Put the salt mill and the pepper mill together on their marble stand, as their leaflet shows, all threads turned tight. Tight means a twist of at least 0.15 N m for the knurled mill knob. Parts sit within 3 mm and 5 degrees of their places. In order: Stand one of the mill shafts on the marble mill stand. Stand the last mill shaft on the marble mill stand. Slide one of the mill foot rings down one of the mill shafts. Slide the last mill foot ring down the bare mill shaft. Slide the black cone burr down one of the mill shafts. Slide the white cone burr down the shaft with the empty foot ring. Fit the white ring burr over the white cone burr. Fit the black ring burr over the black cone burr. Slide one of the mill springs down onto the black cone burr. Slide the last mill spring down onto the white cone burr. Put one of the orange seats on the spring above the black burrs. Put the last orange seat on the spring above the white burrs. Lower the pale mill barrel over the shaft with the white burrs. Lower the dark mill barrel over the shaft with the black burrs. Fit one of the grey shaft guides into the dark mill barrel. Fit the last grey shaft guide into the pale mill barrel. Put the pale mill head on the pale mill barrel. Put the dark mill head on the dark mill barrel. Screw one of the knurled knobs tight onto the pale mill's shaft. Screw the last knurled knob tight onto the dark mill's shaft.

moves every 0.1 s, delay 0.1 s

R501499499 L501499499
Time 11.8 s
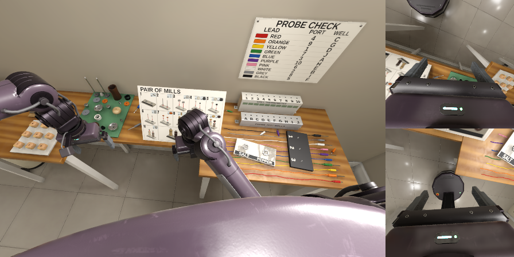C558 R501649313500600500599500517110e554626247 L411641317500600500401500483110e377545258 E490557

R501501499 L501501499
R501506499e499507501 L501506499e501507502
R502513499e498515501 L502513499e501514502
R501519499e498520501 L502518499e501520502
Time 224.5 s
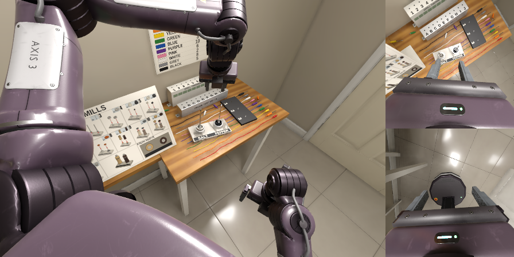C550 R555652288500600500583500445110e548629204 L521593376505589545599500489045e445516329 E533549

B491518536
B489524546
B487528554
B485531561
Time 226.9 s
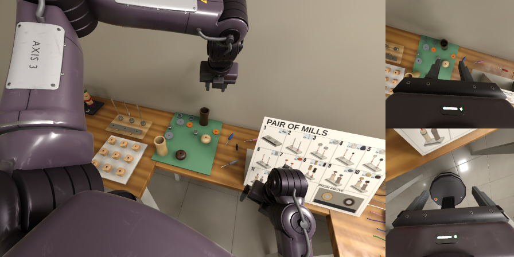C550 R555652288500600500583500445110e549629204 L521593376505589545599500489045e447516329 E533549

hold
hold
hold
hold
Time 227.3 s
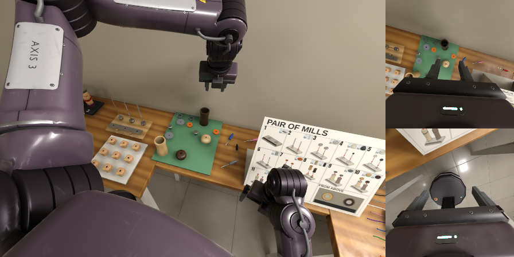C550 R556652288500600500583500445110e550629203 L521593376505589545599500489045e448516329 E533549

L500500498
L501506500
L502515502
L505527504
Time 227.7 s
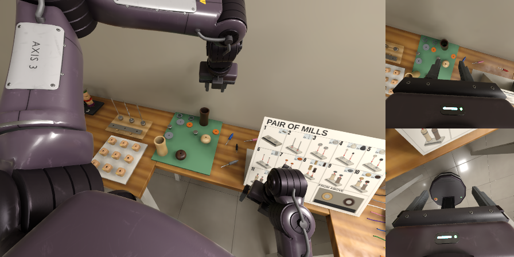C550 R556652288500600500583500445110e549629204 L521595377505589545599500489045e448518330 E533549

L507539506500501500500
L508546508
L508549508e515530513
L508549507501501500500e514533512
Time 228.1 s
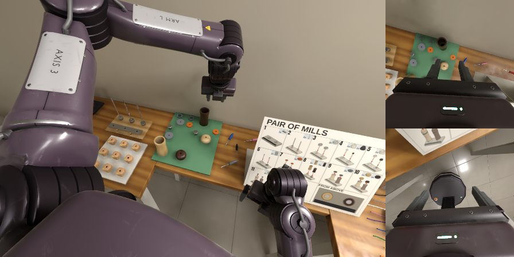C550 R556652288500600500583500445110e549629204 L524613380505589545599500488045e454528335 E533549

L508550508e514537511
L508550508
L509549507500501499500
L508546507
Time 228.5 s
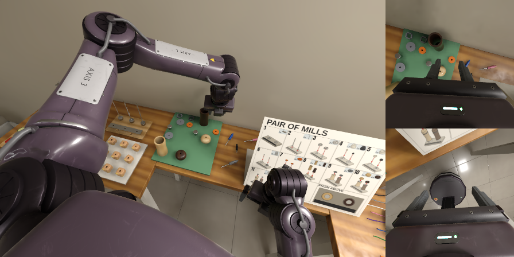C550 R556652288500600500583500445110e549629203 L528636384505589545599501488045e461542338 E533549

L507541507
L506530505501501500500
L504520502
L502512501
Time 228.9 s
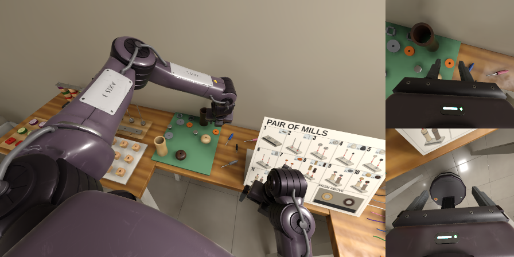C550 R555652288500600500583500445110e549629203 L531653387506589545599501487045e466551338 E533549

L501506500
L501502499
hold
hold
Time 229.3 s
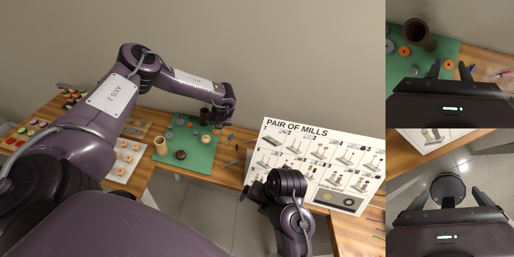C550 R555652288500600500583500445110e549629203 L531656387506589545599500486045e467552338 E533549

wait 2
L499504499
L499510499
L499517498
L500520498e503518499
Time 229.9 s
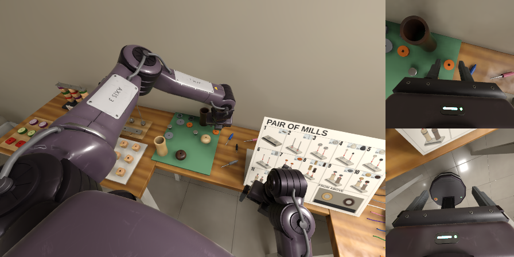C550 R555652288500600500583500445110e549629203 L531659388506589545599500486045e468555338 E533549

L500518499e501517499
L499514499500500500481
L500508498
L500504498
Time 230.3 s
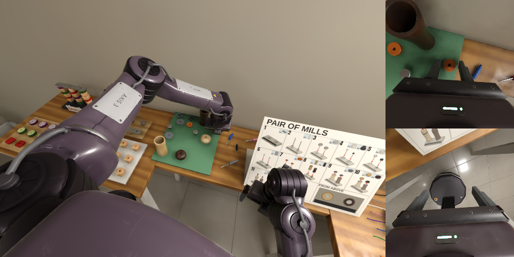C550 R555652288500600500583500445110e549629203 L531666387506589545599500486045e469560338 E533549

hold
hold
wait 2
L500500499500500500504
hold
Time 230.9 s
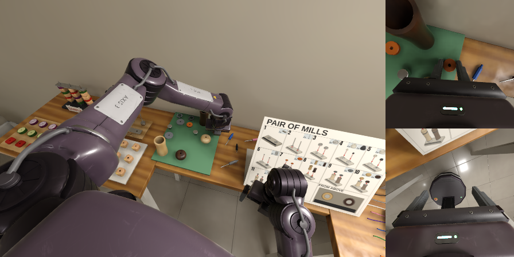C550 R556652288500600500583500445110e549629204 L531667388506589545599500486033e469560338 E533549

hold
L499493499
L499484499
L500471498
L500460496
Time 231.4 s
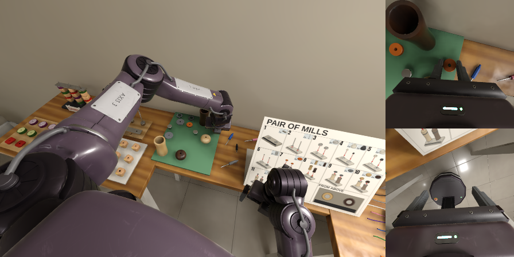C550 R555652288500600500583500445110e549629203 L531660387506589545599500486033e466557338 E533549

L499452494500501500500
L500448492
L499447492e492473499
L499447492500501500500e491471497
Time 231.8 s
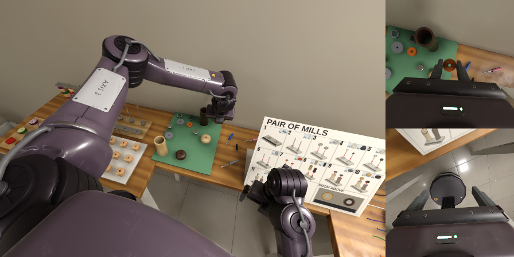C550 R556652288500600500583500445110e549629203 L531639385507589545599500485033e460545339 E533549

L500447491
L499447491499501501500
L500446492
L500447492
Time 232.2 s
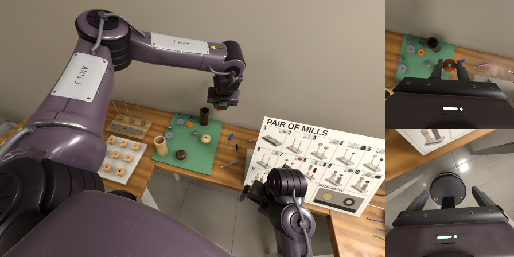C550 R556652288500600500583500445110e549629203 L530615382508589545599500483033e455534337 E533549

L500451492500501500500e498474492
L500456492e500471490
L500466494e502475490
L500476495e503480491
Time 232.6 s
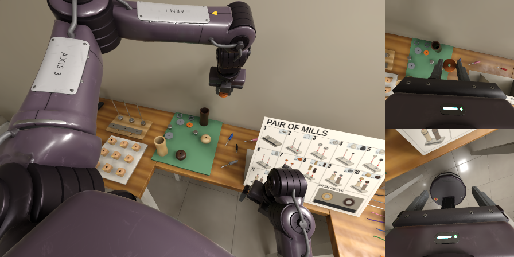C550 R556652288500600500583500445110e549629204 L530597379508589545598500482033e454523333 E533549

L500485497e503486493
L500491498e503491495
hold
hold
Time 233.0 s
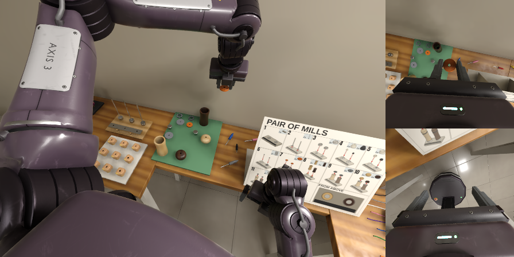C550 R556652288500600500583500445110e549629204 L530592379508589544598500482033e454518330 E533549

hold
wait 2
B501497495
B503492485
B506486474
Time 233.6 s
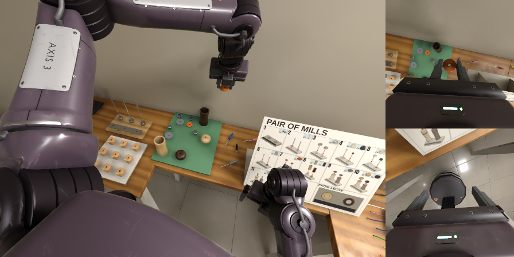C550 R556651288500600500583500445110e551629203 L530592378509589544598499482033e457518330 E533549

B508480463
B510474454
B511469446
B512466439
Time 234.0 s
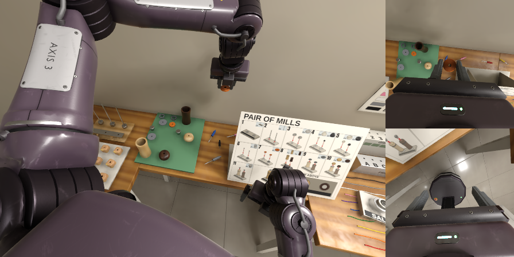C550 R556652288500600500583500445110e551629201 L531592378508589544598500482033e460518330 E533549

B513463433
B514460428
B514458424
B514457422
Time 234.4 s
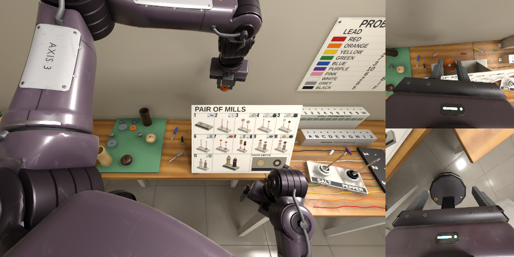C550 R556652288500600500583500445110e552629201 L530592378508589544598500482033e460518330 E533549

B514456422
B514457425
B514459427
B513462431
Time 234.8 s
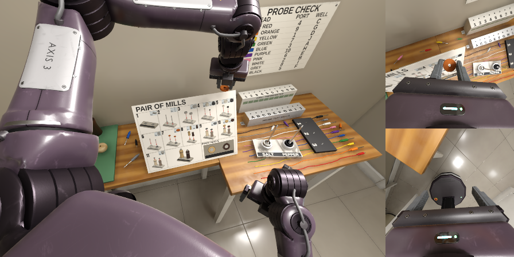C550 R555652288500600500583500445110e550629201 L530592378508589544598500482033e459518331 E533549

B512465437
B511470445
B510474452
B508479461
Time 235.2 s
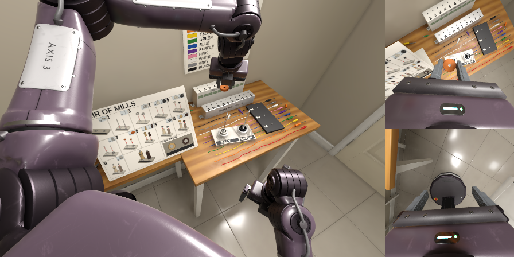C550 R555652288500600500583500445110e549629202 L530592378508589545598500482033e456518331 E533549

B506484472
B504490482
B502496492
hold
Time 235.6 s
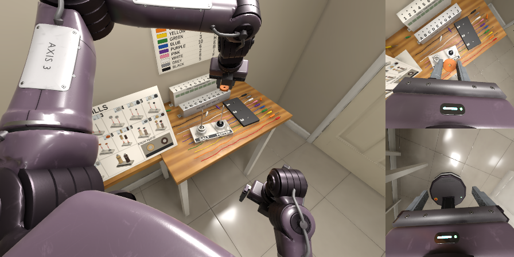C550 R555652288500600500583500445110e548629204 L530592378508589545598500482033e453518331 E533549

hold
L500505502 B500500500
L504513503
L507523506
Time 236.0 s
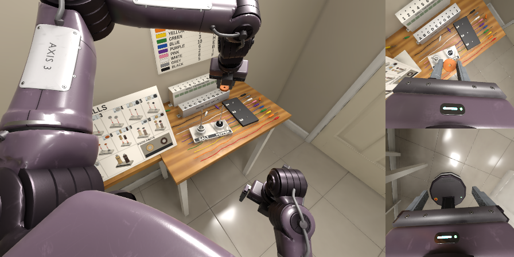C550 R556652288500600500583500445110e550629203 L531594379508589544598500482033e456519331 E533549

L507532510500501500500
L507540513
L507542514501501500500
L506538512501501499500
